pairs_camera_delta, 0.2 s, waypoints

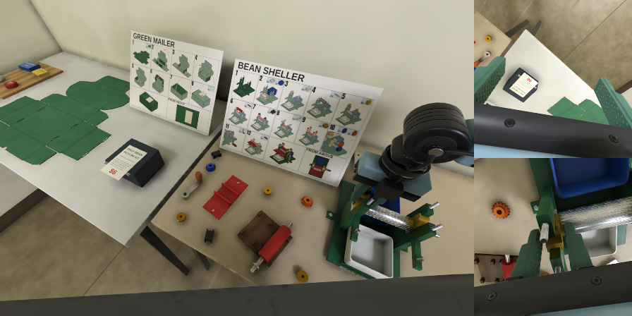R 296 96 458, -1 64 76, 89 35 -29, 28. L -400 -4 147, 0 64 77, -100 4 -3, 110. Base. Head -3 50. Camera 1342, 0 -64 -77

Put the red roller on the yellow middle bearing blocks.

R: position x=+0 y=-15 z=-18 | base forward=+0 left=+0 turn_left=+0.0
